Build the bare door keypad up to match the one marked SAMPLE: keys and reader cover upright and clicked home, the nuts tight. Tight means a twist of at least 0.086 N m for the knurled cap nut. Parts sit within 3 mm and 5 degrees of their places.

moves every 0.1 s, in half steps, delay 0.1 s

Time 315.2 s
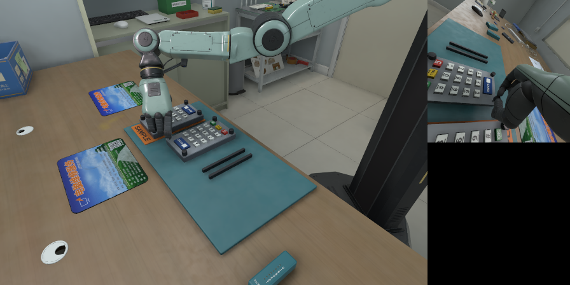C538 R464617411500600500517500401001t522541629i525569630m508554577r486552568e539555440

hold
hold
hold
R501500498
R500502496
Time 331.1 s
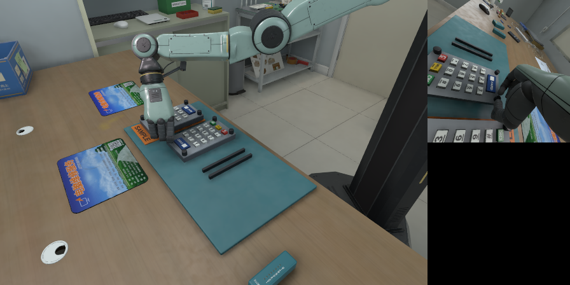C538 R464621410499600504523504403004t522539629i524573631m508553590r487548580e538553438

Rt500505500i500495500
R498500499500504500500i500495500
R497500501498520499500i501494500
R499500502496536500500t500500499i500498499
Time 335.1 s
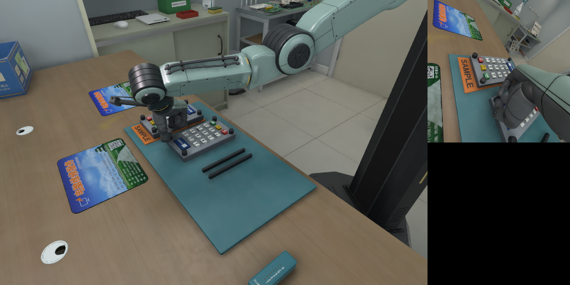C538 R465621411499600498519502598001t521541629i524569631m508554576r486552568e544556410

R501502498504450498500t500498500i500501500
R502500501503446499500t500498500i500501500
R501500503502440501500t500498500i500502500
R499502502500436500500t500499500i499503500m500499502r500499502
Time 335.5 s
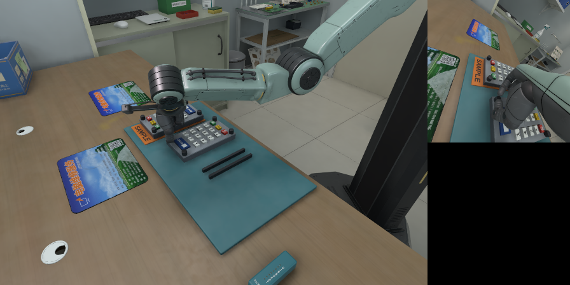C538 R465621411500600500480500598004t521539629i524571631m508554576r486552568e554570411

R499502502500432500500t501500500m500499506r500498506
R501500503500428500500i500501500m500498509r500497508
R501500503500428500500m500499509r500498508
R499500502500430500500m500500507
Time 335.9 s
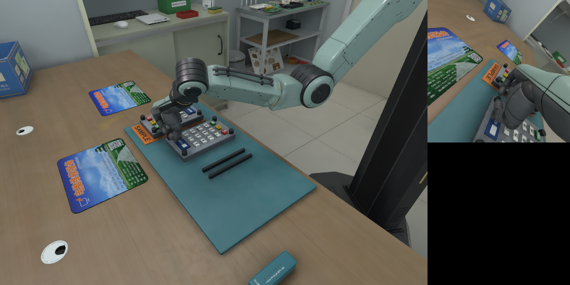C538 R465621411500600500433500574005t521539629i524573631m508552584r487549575e566584418

R499502502500430500500r500500503
R500502500499430502500r500500502
R499500502499432502500
R497500501500434500500m500500501
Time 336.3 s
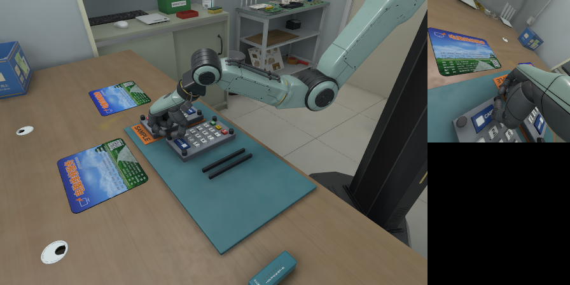C538 R465621411500600501405500530005t522539629i524573631m508552589r487549579e573591425

R497500501498436499500
R498500499498436499500
R498500499498436499500
R497500501497436501500
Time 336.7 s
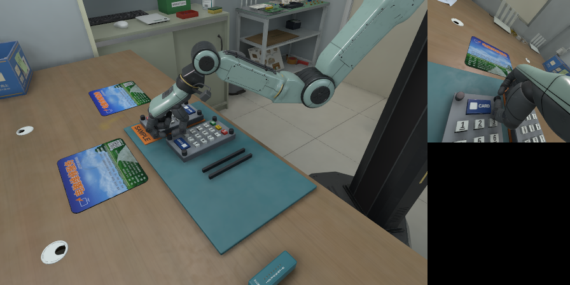C538 R465621411500600502402500481005t522539629i524573631m508552590r487549580e574592431

R497500501498436499500
R498502499498436499500
R498500499497434498500
R498500499498432496500
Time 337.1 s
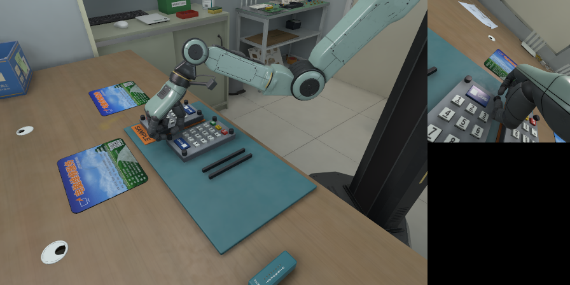C538 R464621411499600501423500436005t522539629i524573631m508552590r487549580e568589437

R498498499499430497500
R498500499498430499500
R500500500498434499500
R501498498499438497500
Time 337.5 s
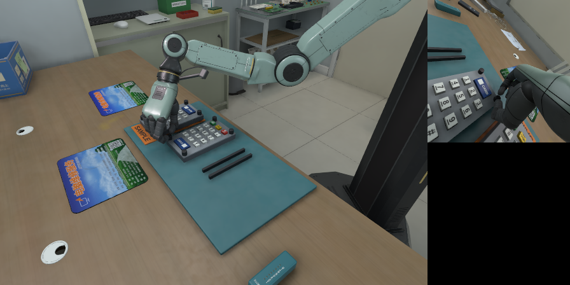C538 R464621411499600501466500406005t522539629i524573631m508552590r487549580e556578440

R501498498502442497500
R499498497504448498500
R501498498504460500500
R501496498504470500500
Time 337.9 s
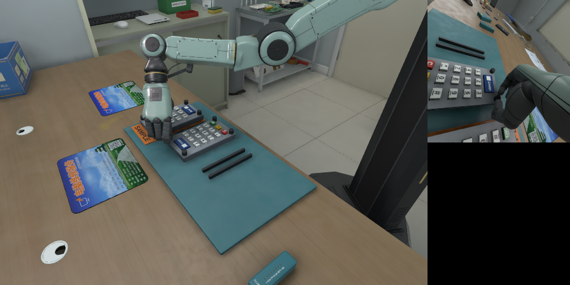C538 R464621411500600502507502400005t522539629i524573631m508552590r487549580e543562440

R503498499503482499500
R500498500
hold
hold
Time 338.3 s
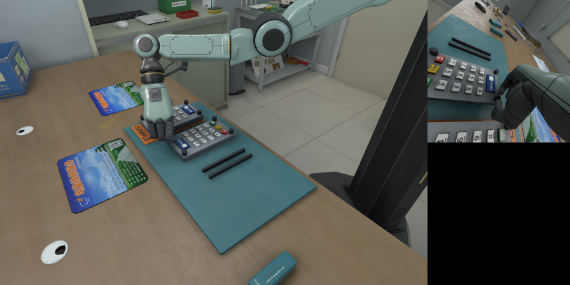C538 R464621411499600504519504402005t522539629i524573631m508552590r487549580e539555439

R500500500500504500500t501501500i500498500
R500500500500508500500t501505500i501494500
R500500500497522501500
R501500503494540501500t500504500i501494500
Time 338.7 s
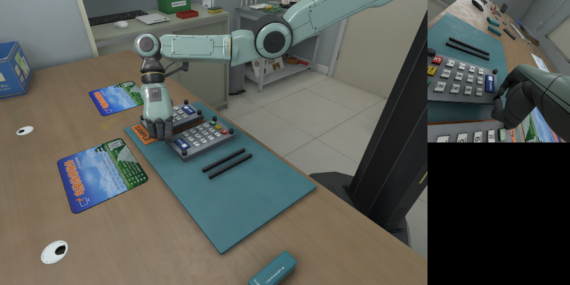C538 R464621410500600504513504401000t522542629i525570631m508552590r487549580e540556439

R501502503494550501500t500500499i500498499
R501504503496556500500t501502498i500496497m500500498r500500498
R501504503498562499500t502505496i501494495m500499496r500500496
R501502503500566500500t501506496i501493496
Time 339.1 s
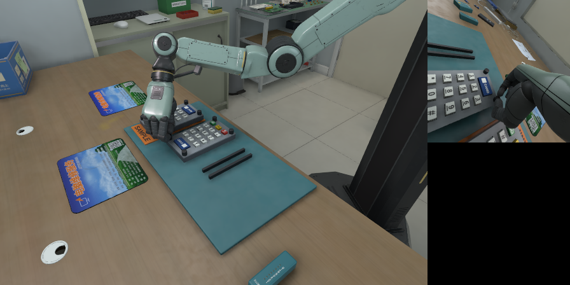C538 R464621411500600500474500403000t522541629i524569631m508552589r487549578e550572440

R501502503499568502500t501507497m500500496r500500497
R502502501499570502500m500500496r500500497
R502502501500570500500m500500496r500500497
R502502501500568500500m500500496r500501497
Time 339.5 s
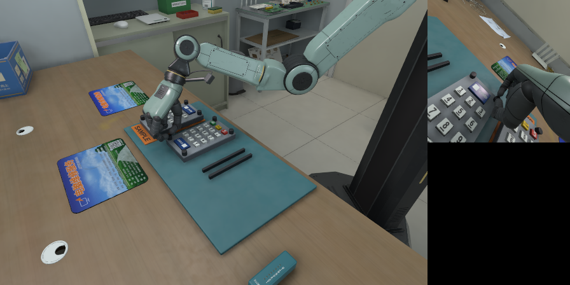C538 R464621411500600500429500429000t522541629i524569631m508552583r487549574e563585439

R502502501502566501500m500500496r500501497
R502502501502564501500
R502502501502564501500m500501497r500501497
R503502499500564500500
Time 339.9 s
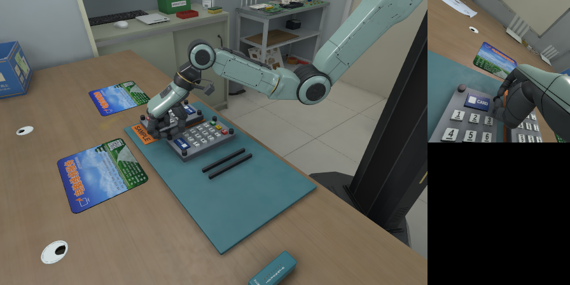C538 R464621412500600500404500473000t522541629i524569631m508552579r487550571e572591434

R501502498500564500500
R501502498502564501500m500501498r500501498
R501502498502564501500
R501502498503566499500
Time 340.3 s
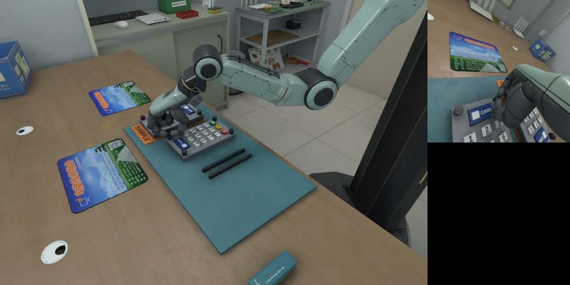C538 R465621412500600500402500521001t522541629i524569631m508554576r486551568e575592428

R501502498501568498500
R501502498500570500500
R501502498502570501500
R499502497503572499500
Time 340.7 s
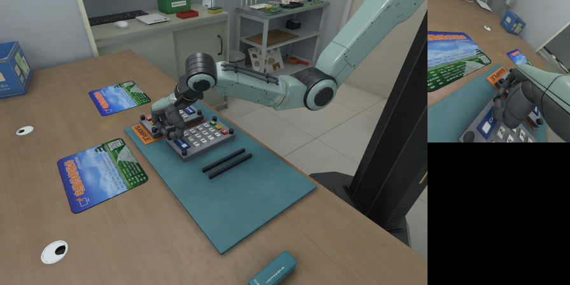C538 R465621412499600499426500568001t522541629i524569631m508554575r486552567e570588421

R499502497501572498500
R499502497501570498500
R499502497501566498500
R499502497501562498500
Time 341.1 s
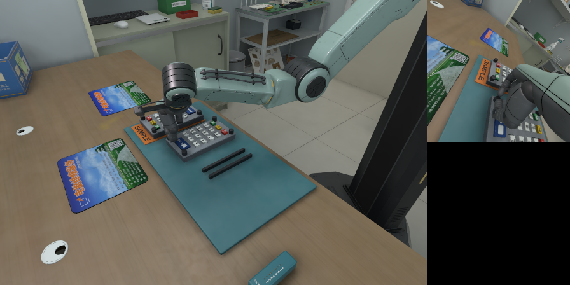C538 R465621411499600500472500596001t521541629i524569631m508554575r486552567e560577414

R498502496498558499500
R497502498496552500500
R498502499496542500500
R498502499496532500500
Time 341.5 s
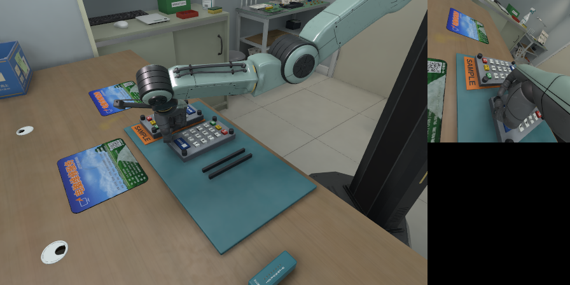C538 R466621411499600499513501599001t521541629i524569631m508554575r486552567e548562410

R498502499497518498500
hold
hold
R498502499500496500500t503506497i501495498
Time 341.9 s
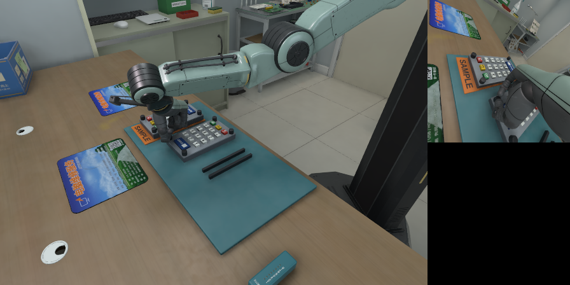C538 R466621411499600497524503597001t521541629i524569631m508554575r486552567e544554410

R497502498500490500500t501502499i500498499
R497502498503474499500t500499500i500501500
R497502498506456499500
R500502500506448499500t500498500i500501500
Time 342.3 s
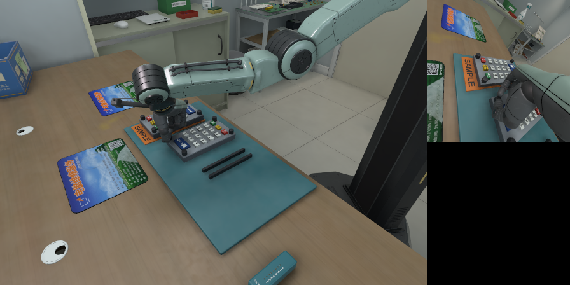C538 R465621411499600499510501599001t521541629i524570631m508554575r486552567e546559410

R502500501503446499500t500498500i500501500
R502500501500440500500t500498500i500502500
R499500502500434500500t500499500i500503500m500499503r500499502
R499502502502430501500t501500500m500499507r500499506
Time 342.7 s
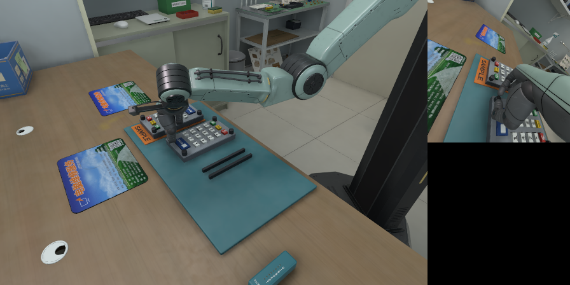C538 R465621411500600500467500594004t521539629i524571631m508554576r486552567e557574413

R499502502500428500500m500500508r500499506
R499502502500426500500m500500507r500499507
R499500502499426502500m500500507r500499506
R499500502499428502500r500498505
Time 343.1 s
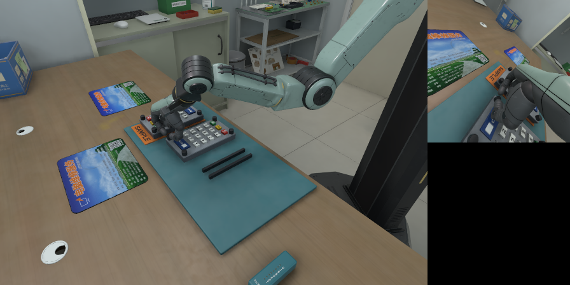C538 R465621411501600501422500562005t522539629i524573631m508553585r487550575e569587420

R497500501499428502500r500499503
R497500501498430499500m499500502
R499500502498432499500r500500501
R497500501497432501500
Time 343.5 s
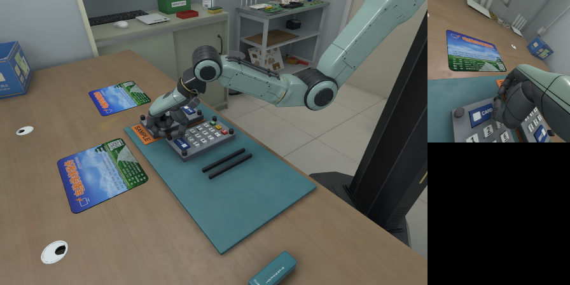C538 R465621412500600501401500513005t522539629i524573631m508553589r487548579e574592427

R497500501497434501500
R498500499498434499500
R498500499498432499500
R498500499498432499500
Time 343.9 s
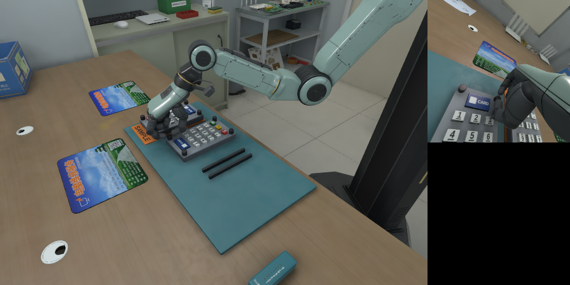C538 R464621411500600501408500462005t522539629i524573631m507553590r487548579e572591434

R498500499498430499500
R498500499498428499500
R498500499498428499500
R498498499497428498500
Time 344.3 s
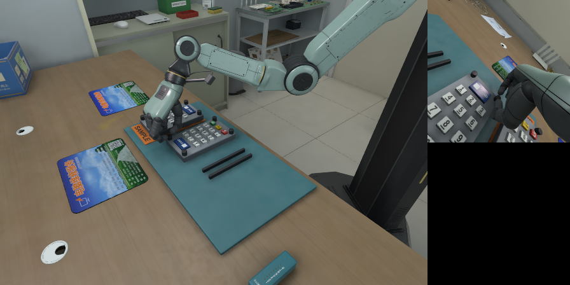C538 R464621411499600501440501420005t522539629i524573631m507553590r487548580e563585438

R498498499499430497500
R499498497501434498500
R502498497501440498500
R501496498502452497500
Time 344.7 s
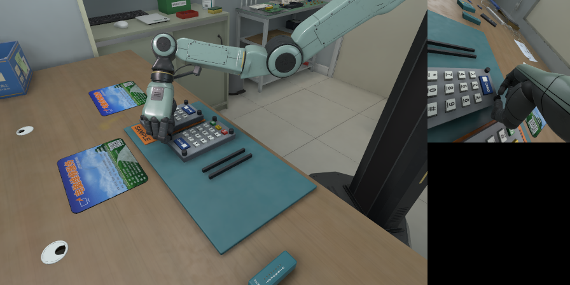C538 R464621411499600501489501401005t522539629i524573631m507553590r487548580e550571440

R501496498504464498500
R501498498503478499500
hold
R500500500500498500500
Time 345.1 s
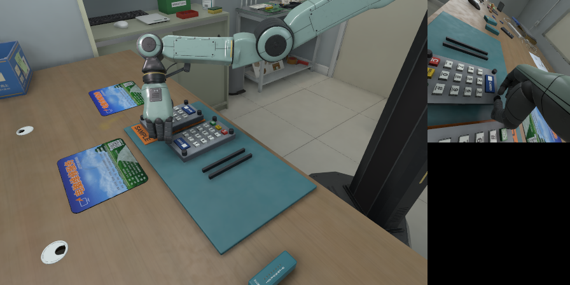C538 R464621410500600503512503401005t522539629i524573631m507553590r487548580e541559439

hold
hold
R500500500500502500500t500504500i500496500
R500500500500504500500t500505500i500495500
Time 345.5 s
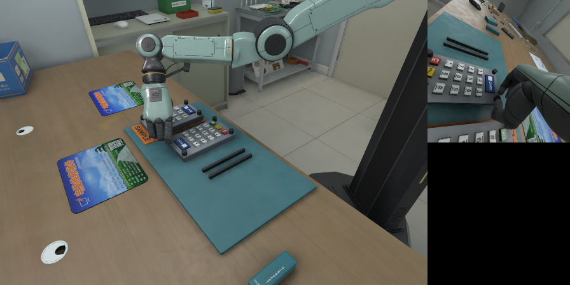C538 R464621410499600503513503401004t522539629i524573631m507553590r487548580e541558439

R499500502498518499500i500495500
R499500502496536500500t500499500
R501500503496550500500t501501498i501497498m500500499
R501502503497558501500t501502498i501496498m501500497r500500497
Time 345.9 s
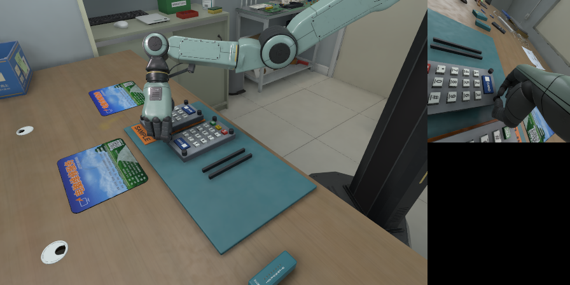C538 R464621411500600501493501400000t522542629i524570631m507552590r487548580e545564440

R501502503499564502500m501500496r500500496
R501502503499568502500t501504499i501495498m500500496
R502502501500572500500t501505499m500500496r500500497
R502502501500574500500t501505498i501494497m500500496r500500497
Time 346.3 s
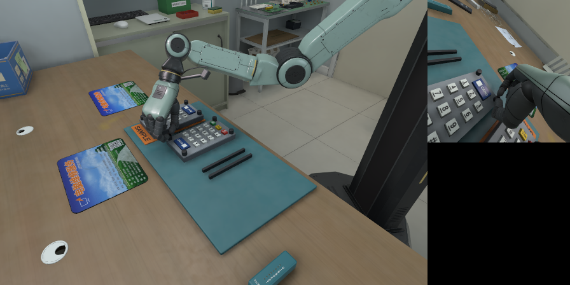C538 R464621411500600500446500416000t522542628i525569631m508553585r487548576e558580440

R502502501500572500500t501506498m500500496r500500497
R502502501502570501500t501507497i500493496m500500496r500501497
R502502501502568501500m500500496r500501497
R500502500501568503500
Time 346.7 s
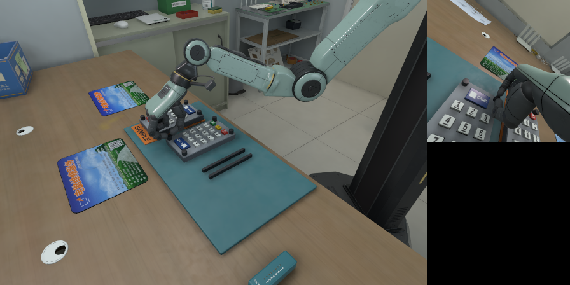C538 R464621411500600500410500456000t522542629i524569631m508553580r487549572e569589436

R500502500502568501500i501493497m500501497r500501497
R500502500500568500500
R501502498500568500500
R501502498502568501500r500502499
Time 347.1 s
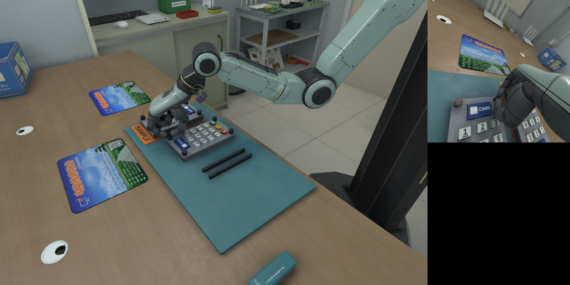C538 R464621412500600499400500506001t522541629i524569631m508554577r487550569e574592430

R501502498502568501500
R501502498502570501500
R501502498501572498500
R499502497501574498500
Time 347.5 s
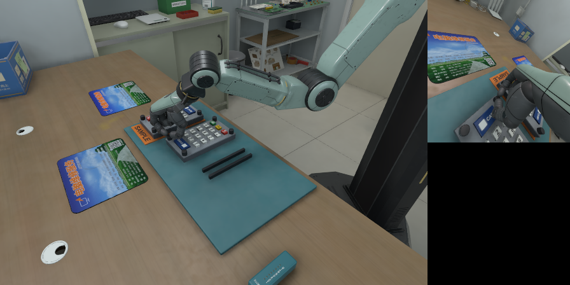C538 R465621412499600500417500556001t521541629i524569631m508554576r487552568e572590423

R499504497501576498500
R499504497501576498500
R499502497501572498500
R499502497501568498500
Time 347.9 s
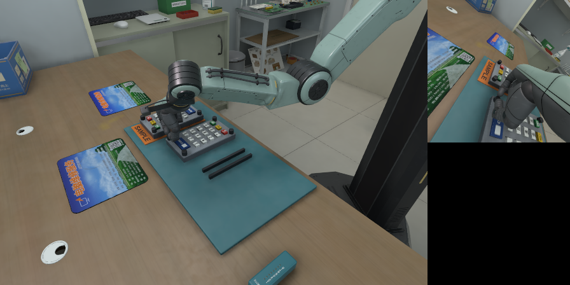C538 R465621411499600500461500592001t521541629i524569631m508554576r487552568e562580415

R499502497501562498500
R499502497498556499500
R498502499496550500500
R498502499496542500500
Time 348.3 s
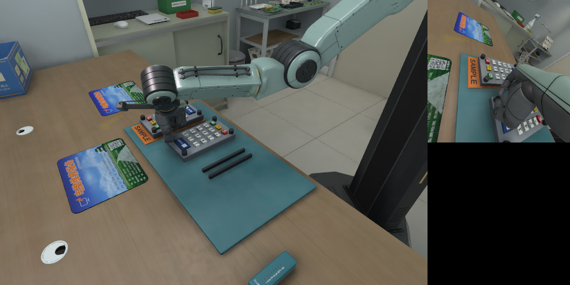C538 R466621411499600499506501600001t521541629i524569631m508554576r487552568e551565410

R498502499496530500500
R498502499497516498500
hold
hold
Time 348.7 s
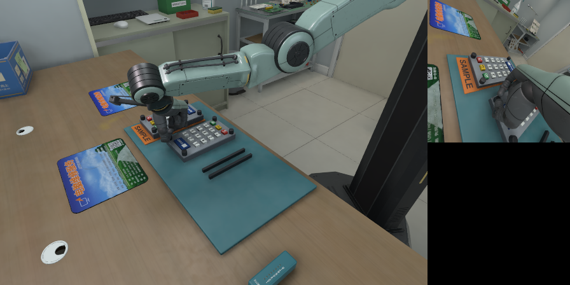C538 R466621411499600497525503597001t521541629i524569631m508554576r487552568e544554410

R498502499500496500500t503507497i501494497m500500499
R498502499500490500500t501503499i500497499
R497502498503474499500t499500500i500501500m500500501
R496502500506456499500t500499500m500500501
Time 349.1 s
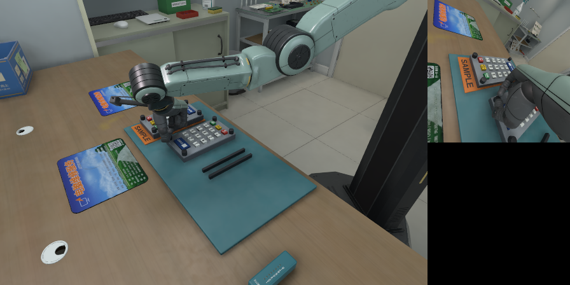C538 R466621411499600498519503598001t521541629i524569631m508554576r487552568e545556410

R500502500506448499500t500498500
R502502501503444499500i500501500
R502500501500440500500t500497500i499504500m500499503r500499503
R499500502500436500500t501499500m500499504r500498504
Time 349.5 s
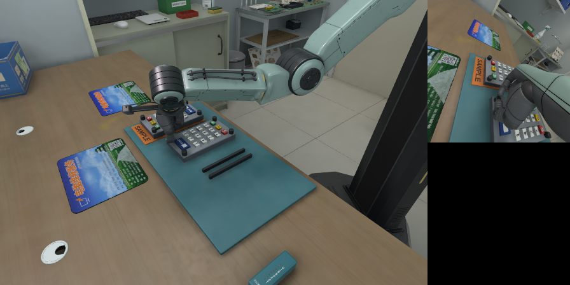C538 R465621411500600500479500598003t521540629i524570631m508554577r487552568e554571412

R499502502500430500500m500500507r500497507
R499502502499426502500m500500507r500498507
R499500502499426502500m500500507r500499506
R499500502500428500500t501501500m500499504r500500504
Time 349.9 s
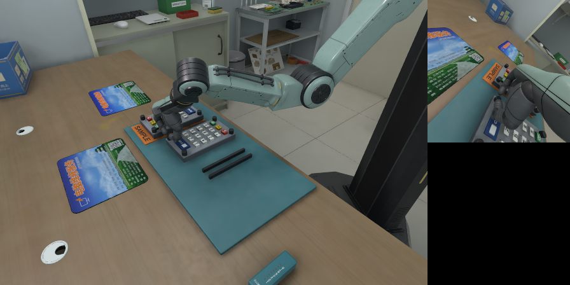C538 R465621411500600500431500573005t521539629i524574631m508553585r487549576e566584418

R499500502499428502500m500500503
R497502501499430502500r500500502
R497502501499432502500m500500502
R497500501498432499500
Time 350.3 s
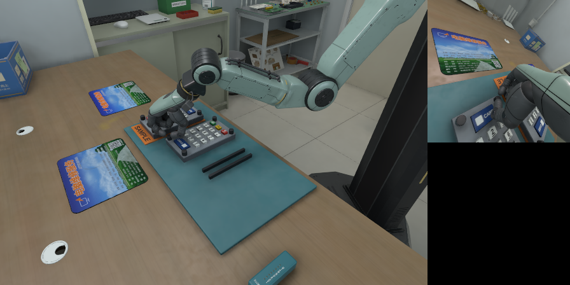C538 R465621412500600501404500527004t522540629i524574631m508552589r487549579e574591426

R500500500498434499500
R498498499497434501500
R498500499497434501500
R497500501498434499500
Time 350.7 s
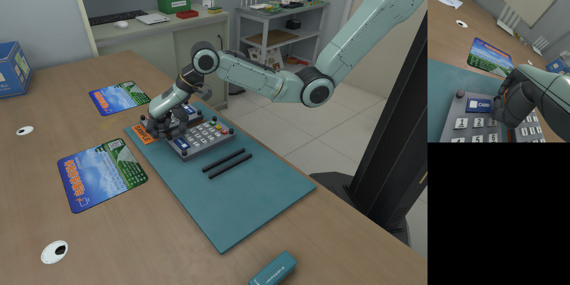C538 R464621411500600501403500476004t522540629i524574631m508552590r487549580e574592432

R497500501498432499500
R497500498498430499500
R498500499498430499500
R498498499498430499500
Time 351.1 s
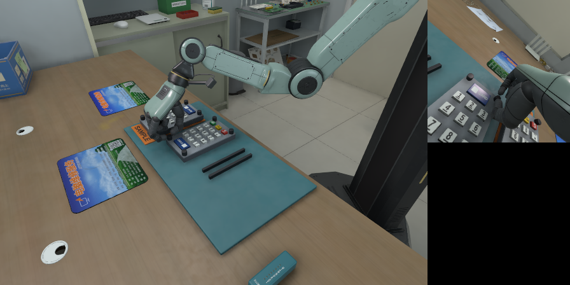C538 R464621411499600501428500430004t522540629i524574631m508552590r487549580e567587437

R499498497498428499500
R499498497499430497500
R499498497499434497500
R499498497499438497500
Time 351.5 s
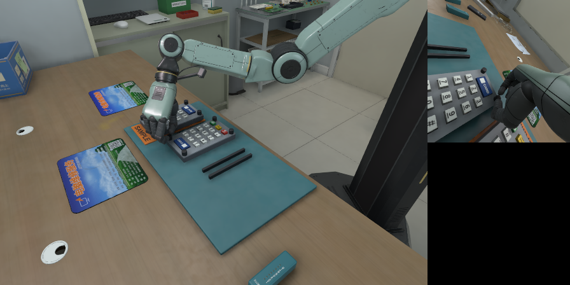C538 R464621411499600501474501403004t522540629i524574631m508552590r487549580e554576440

R501498498501450498500
R501496498503464499500
R502498501503480499500
R500498500
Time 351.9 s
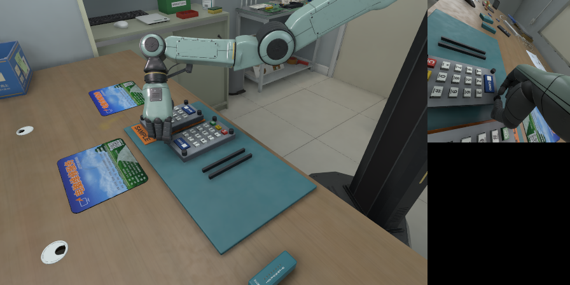C538 R464621411499600502508502400004t522540629i524574631m508552590r487549580e543562440

hold
hold
R500500500500504500500i500498500
R500500500500508500500t500504500i501495500
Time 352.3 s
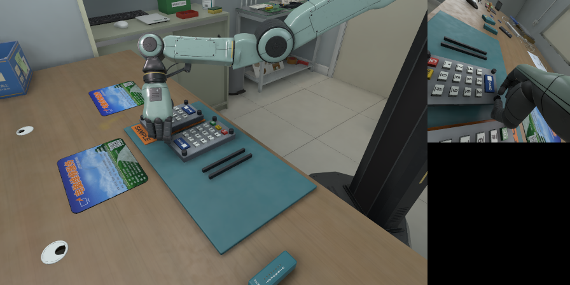C538 R464621411500600502509502400004t522540629i524574631m508552590r487549580e542560440

R500500500498524499500i501494500
R502500501496542500500t500504500i501494500
R502502501497554501500t500499499i500499499
R501502503499562502500t501505497i501495497m500500498r500500498
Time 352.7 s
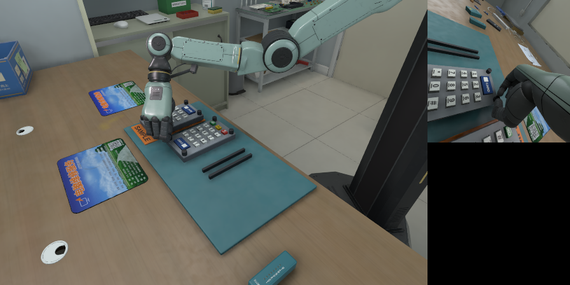C538 R464621411500600500486500401000t522542630i524569632m508552590r487549580e547567440

R501502503500566500500t502510494i502490493m500500496r500500496
R501502503500570500500t503515492i503486492
R502502501499572502500m500500496r500500496
R502502501499572502500m500500496r500500497
